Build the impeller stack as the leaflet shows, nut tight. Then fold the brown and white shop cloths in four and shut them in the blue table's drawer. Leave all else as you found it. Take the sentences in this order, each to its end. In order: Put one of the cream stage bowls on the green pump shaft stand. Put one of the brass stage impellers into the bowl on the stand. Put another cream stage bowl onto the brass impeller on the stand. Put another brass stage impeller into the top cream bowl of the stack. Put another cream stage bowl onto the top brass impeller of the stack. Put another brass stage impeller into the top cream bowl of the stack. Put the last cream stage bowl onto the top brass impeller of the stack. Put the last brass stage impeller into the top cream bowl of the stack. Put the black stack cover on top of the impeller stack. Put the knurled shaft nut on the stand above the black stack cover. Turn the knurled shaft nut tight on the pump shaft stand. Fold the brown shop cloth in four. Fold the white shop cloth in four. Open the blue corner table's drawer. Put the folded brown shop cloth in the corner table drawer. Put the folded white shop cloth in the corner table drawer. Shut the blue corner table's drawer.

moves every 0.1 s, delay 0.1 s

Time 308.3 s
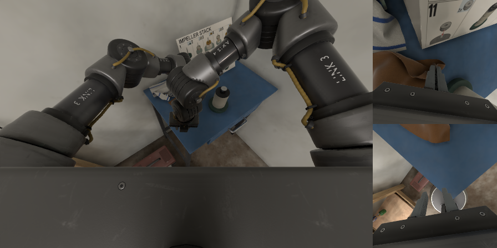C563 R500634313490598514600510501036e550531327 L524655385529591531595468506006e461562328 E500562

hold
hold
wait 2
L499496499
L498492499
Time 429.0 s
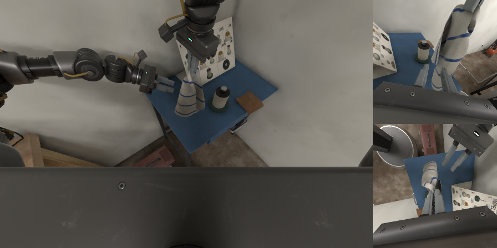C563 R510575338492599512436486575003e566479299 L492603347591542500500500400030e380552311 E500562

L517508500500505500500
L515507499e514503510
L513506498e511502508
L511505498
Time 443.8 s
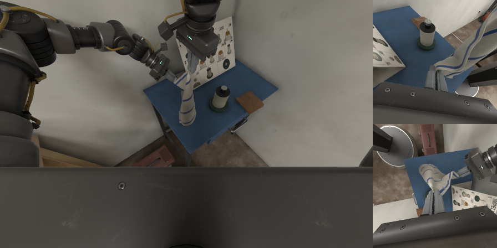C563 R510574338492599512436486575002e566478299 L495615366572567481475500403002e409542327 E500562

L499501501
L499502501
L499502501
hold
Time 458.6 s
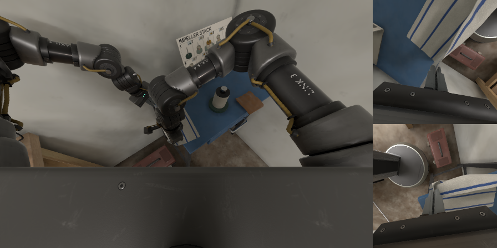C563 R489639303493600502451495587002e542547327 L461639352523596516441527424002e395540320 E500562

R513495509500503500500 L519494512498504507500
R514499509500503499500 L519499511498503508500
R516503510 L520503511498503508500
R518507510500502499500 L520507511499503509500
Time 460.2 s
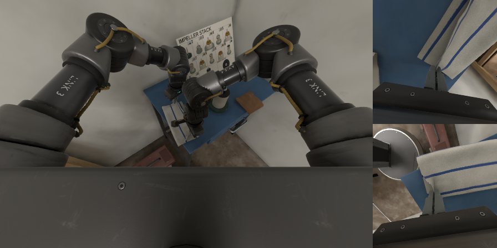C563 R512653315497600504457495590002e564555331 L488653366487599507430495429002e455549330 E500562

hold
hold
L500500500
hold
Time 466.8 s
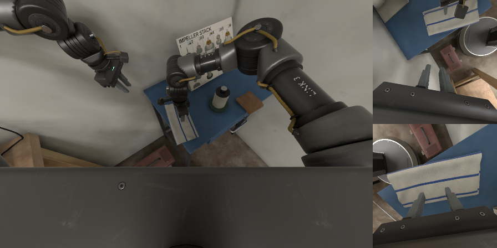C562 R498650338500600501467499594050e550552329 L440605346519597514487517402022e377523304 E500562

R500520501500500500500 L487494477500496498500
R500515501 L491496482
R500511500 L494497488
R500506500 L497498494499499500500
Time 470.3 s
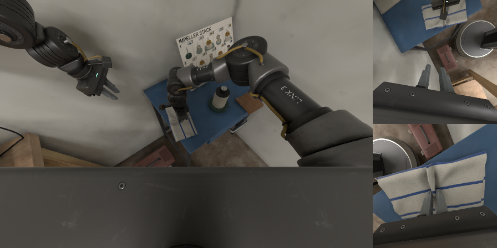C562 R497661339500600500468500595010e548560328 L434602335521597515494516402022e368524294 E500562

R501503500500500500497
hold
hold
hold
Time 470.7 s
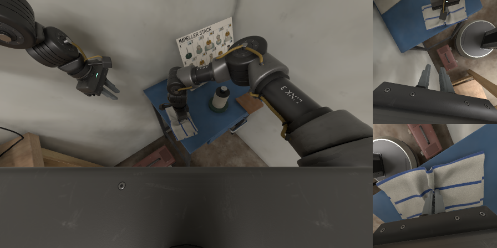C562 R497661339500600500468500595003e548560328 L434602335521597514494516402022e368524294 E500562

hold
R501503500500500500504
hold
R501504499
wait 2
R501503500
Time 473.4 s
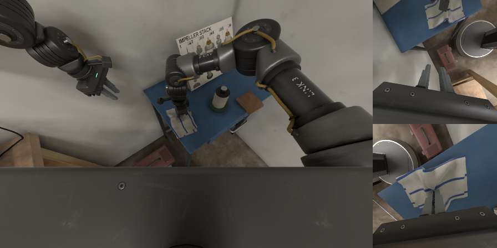C562 R497649339500600500468501595003e550552329 L434602335521597514494516402022e368524294 E500562

hold
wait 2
R500497500
R500493500
R501486501
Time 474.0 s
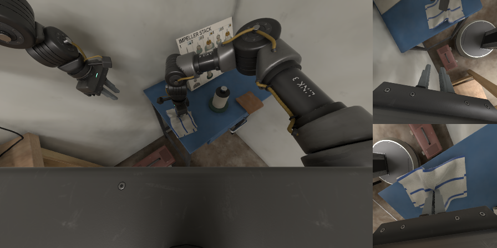C563 R497649339501600500468501595003e550551329 L434602335521597514494516402022e368524294 E500562

R501480501
R501475500
R501471500500499500500
R502470501
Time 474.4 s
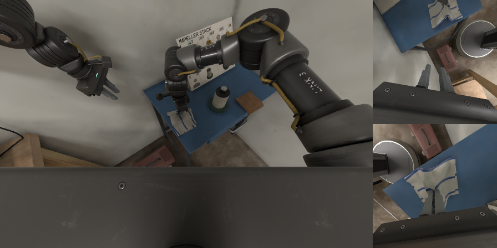C563 R497641339500600500468500595003e551546329 L434602335521597514494516402022e368524294 E500562

R503470503500498500500
R507473506500497500500
R510476509501495501500
R514480513501493501500
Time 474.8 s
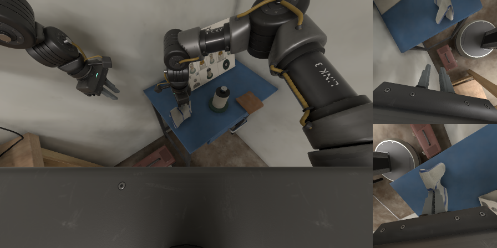C562 R499630340500600500465500594003e554537329 L434602335521597514494516402022e368524294 E500562

R517484516501490501500
R520490518501489501500
R521495518502489501500
R520499517502490501500
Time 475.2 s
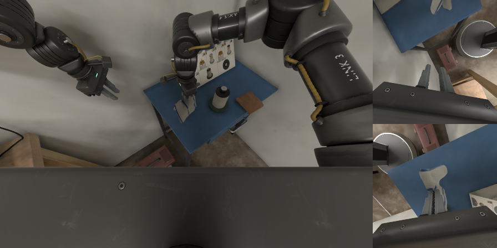C562 R505623346498600502454498589003e561532329 L434602335521597514494516402022e368524294 E500562

R519501515502491500500
R514501511502493500500
R508501507
R504500504501498500500
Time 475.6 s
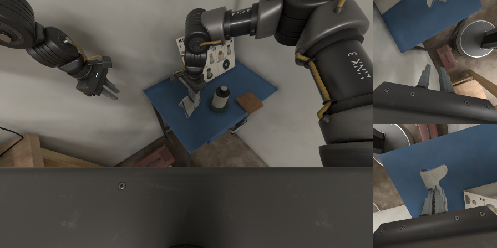C563 R512623352497600504443495582003e567531329 L434602335521597514494516402022e367524294 E500562

hold
R500500500
hold
hold
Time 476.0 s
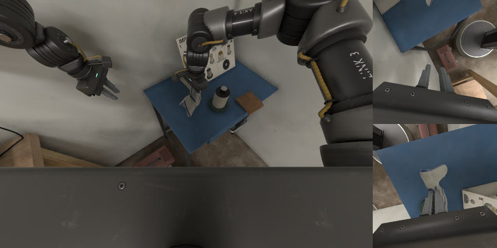C563 R513623353497600505442494581003e568531329 L434602335521597514494516402022e368524294 E500562

hold
hold
hold
hold
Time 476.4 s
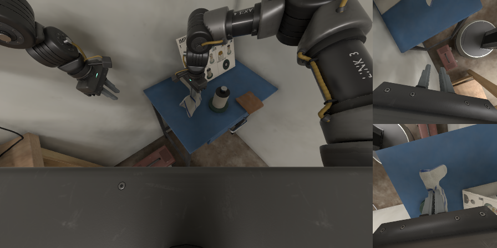C563 R513623353497600505442494581003e568531329 L434602335521597514494516402022e368524294 E500562

hold
R501502499500500501500
R502504497
R504508495501500501500
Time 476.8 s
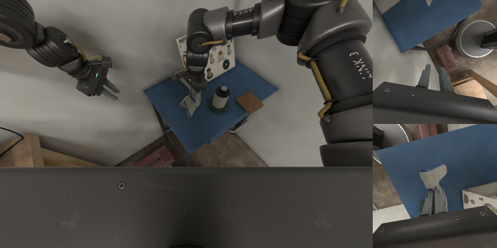C562 R513623353497600505442494581003e568531329 L434602335521597514494516402022e368524294 E500562

R505512493502500502500
R508516490503500502500
R510517488504500503500
R510516486504499503500
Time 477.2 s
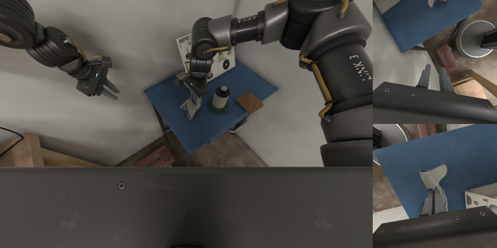C563 R515628350495600507442491581003e572534330 L434602335521597514494516402022e368524294 E500562

R511515484504500503500
R512514483504500503500
R512513483504500503500
R513513484504500503500
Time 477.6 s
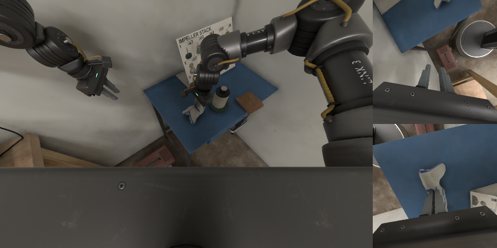C563 R519634344491599513443484580003e580538330 L434602335521597514494516402022e368524294 E500562

R512512484504500504500
R512513483504500504500
R513513483505500503500
R512513483505500503500
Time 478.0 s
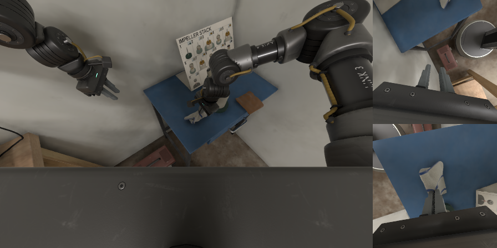C563 R524639338486597519444477579003e587543329 L434602335521597514494516402022e368524294 E500562

R512514483504500503500
R512514484504500503500
R512514484504500503500e514514497
R512513484504500503500
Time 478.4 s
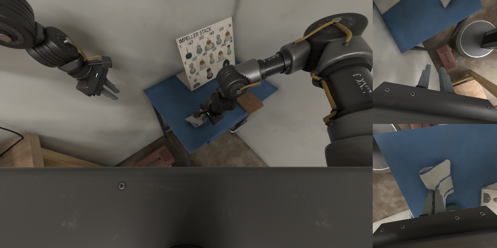C562 R529645331482595525445470578003e594549328 L434602335521597514494516402022e368524294 E500562

R512514483504499503500
R512513483504499503500
R513512483504500503500
R513512483504500503500
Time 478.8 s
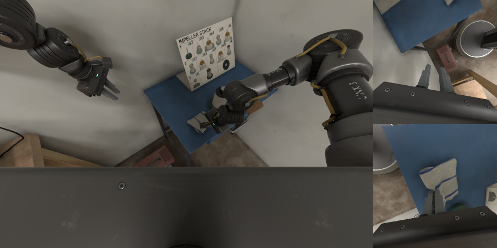C562 R534651324478593530445463575003e600556326 L434602335521597514494516402022e368524294 E500562

R513512483504500502500
R513512482504500502500
R513511483503500503500
R511510484503500503500
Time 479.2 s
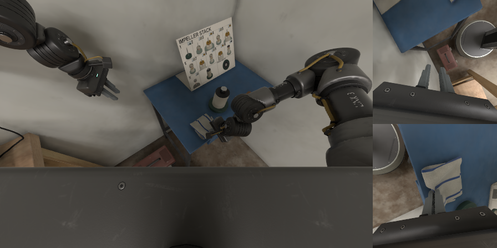C563 R539656317476590535447457573003e608565322 L434602335521597514494516402022e368524294 E500562

R509508487
R507506490502500501500
R504503494
R502502497501500501500
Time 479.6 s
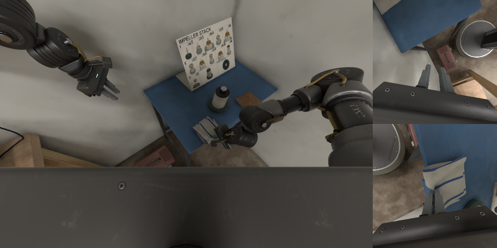C562 R543659312473589538448454572003e617574315 L433602335521597514494516402022e367524294 E500562

hold
hold
hold
hold
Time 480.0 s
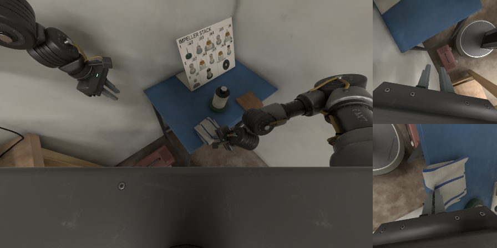C562 R543660311472588538448453571003e620576312 L434602335521597514494516402022e367524294 E500562

R500501499
R501502498
R501502498
hold
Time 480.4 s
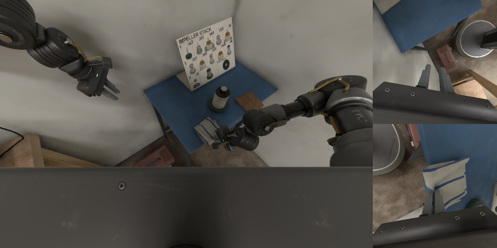C563 R544660311472588538449453572003e621577311 L434602335521597514494516402022e368524294 E500562

hold
hold
R500500500500500500525
hold
hold
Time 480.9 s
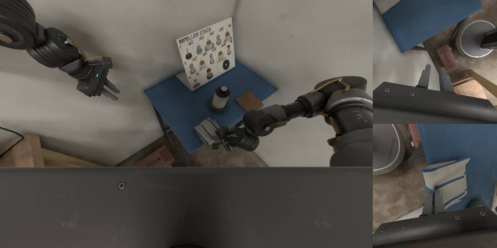C563 R544660311472588538449453572009e621577311 L434602335521597514494516402022e368524294 E500562

hold
hold
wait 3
R501496498498500499503
R503491497497501498500
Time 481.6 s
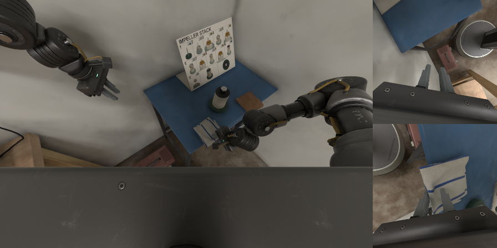C562 R544660311472588538449453572028e621577311 L434602335521597514494516402022e368524294 E500562

R506486498495502497500
R511485498493505497500e479462521
R516486501492509498500
R519488502491513499500
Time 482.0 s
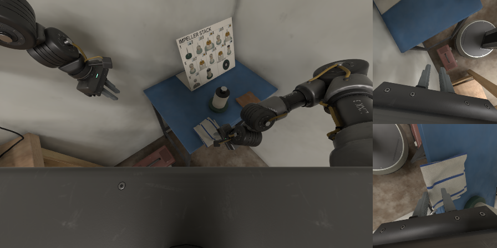C563 R546655310476591533450459576031e614567318 L434602335521597514494516402022e368524294 E500562

R520491505492516501500
R520493507493517502500
R520495508493517503500
R520495508494517503500
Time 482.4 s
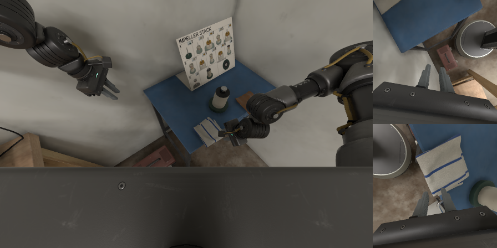C562 R554651311481594528467467589031e618557318 L434602335521597514494516402022e368524294 E500562

R519496507494517503500
R518497506494518504500e524500481
R517499506495518505500
R516501505496518505500
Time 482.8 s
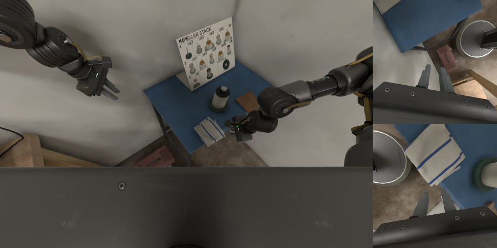C563 R561650314483596524491474596031e627554311 L434602335521597514494516402022e368524294 E500562

R514502505497517506500
R512503504498517506500
R512503504498517507500
R512503503498517507500
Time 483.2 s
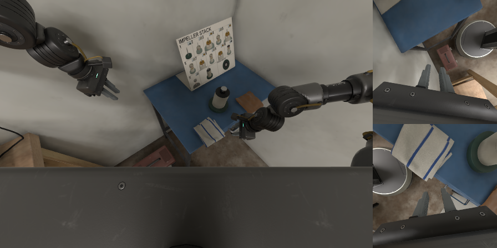C563 R567651316481595524516479596031e636556303 L434602335521597514494516402022e368524294 E500562

R512503503498517507500
R512503504499518507500
R512504504499518507500
R512504504498518508500
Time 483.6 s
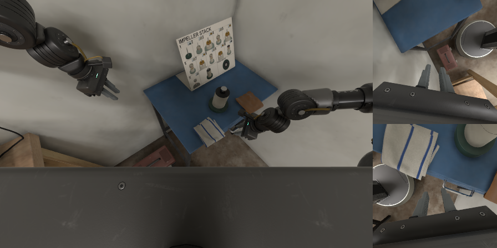C562 R572652318478594527544485589031e645558293 L434602335521597514494516402022e367524294 E500562

R512504504498517508500
R512503504498517507500
R512503504498517507500
R512503504498518507500
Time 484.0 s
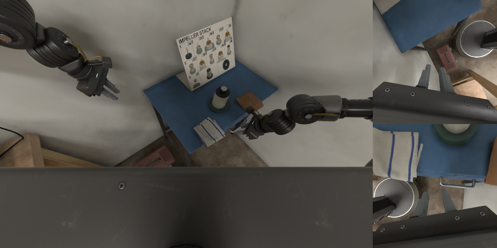C562 R576653319475592530563492578031e649560287 L434602335521597514494516402022e367524294 E500562

R512504504498518507500e510502484
R512503504498517507500e508500486
R513504503498517507500e508501485
R512504503498517508500e508502484
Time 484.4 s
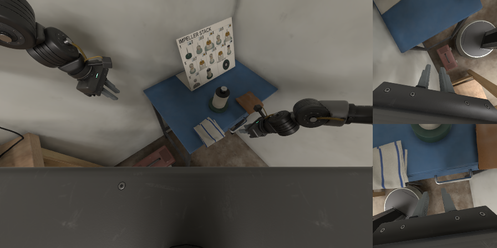C562 R581655321474591533580501560031e652561281 L434602335521597514494516402022e368524294 E500562

R511505504498517508500e508503485
R510506505498517509500e506503487
R508507505498516510500
R506508505497515510500
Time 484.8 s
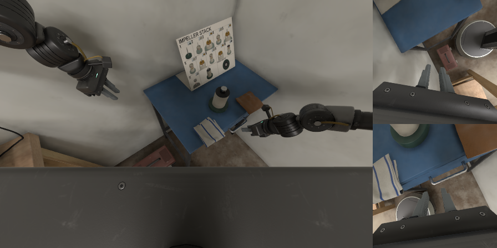C562 R586657322472589537591512539031e655561275 L434602335521597514494516402022e368524294 E500562

R506509505497515511500
R506509505497515511500
R506509505497515511500
R506508506497515511500
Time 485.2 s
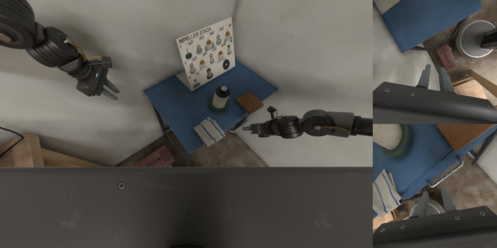C563 R589660324467586540594527519031e656564271 L434602335521597514494516402022e368524294 E500562

R506509505497515511500
R506509505497515511500
R506509505498515511500
R507509505497516511500
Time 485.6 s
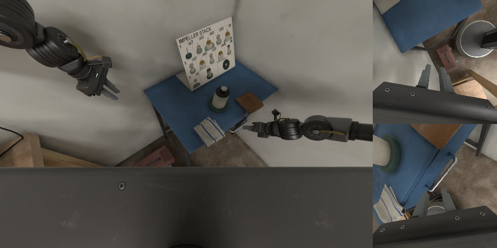C562 R591664327463582543591542498031e657566269 L434602335521597514494516402022e368524294 E500562

R507509505497516511500
R507509506497515511500
R506509506497515511500
R506509506497515511500
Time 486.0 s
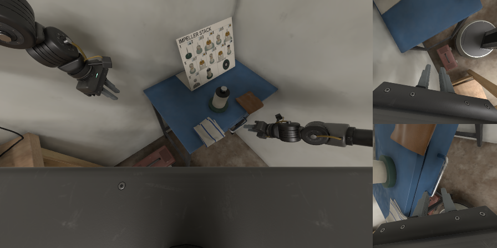C562 R594667329461578548581555477031e657569268 L434602335521597514494516402022e368524294 E500562

R506509506497515511500
R505510506497515511500e497508503
R502512508497515511500
R498513510496514511500
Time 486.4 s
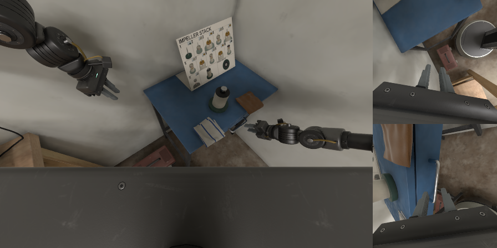C562 R596671331460574553565564459031e656572267 L434602335521597514494516402022e368524294 E500562

R495514511496512510500
R493513510497510509500
R494510508498508506500
R496507505498505504500
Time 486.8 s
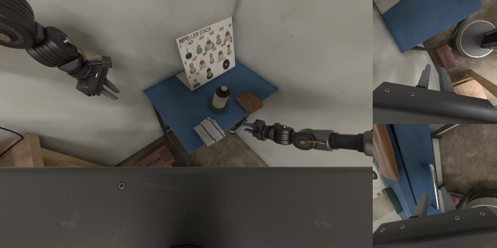C563 R595677335459571557547570446031e653578271 L434602335521597514494516402022e368524294 E500562

hold
hold
R500500500500500500500
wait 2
R499501500
R498502501
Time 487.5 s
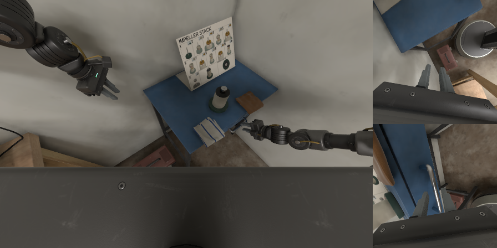C562 R594678337459571557541571443031e652580272 L434602335521597514494516402022e368524294 E500562

R497503503
R496505504
R495507505
R494508505
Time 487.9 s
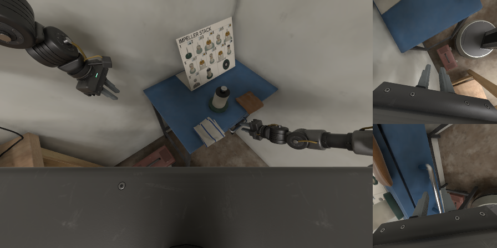C562 R593680338459571557541571443031e651581273 L434602335521597514494516402022e368524294 E500562

R494508506
R495507505
R496505503
R497503502
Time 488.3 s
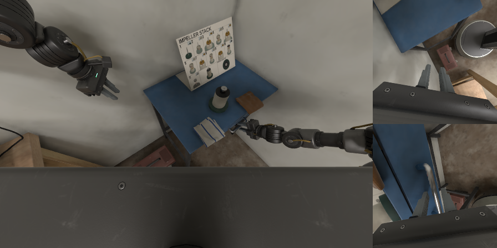C563 R590683340458571557541571443031e649584276 L434602335521597514494516402022e368524294 E500562

hold
hold
hold
R500500500500500500469
hold
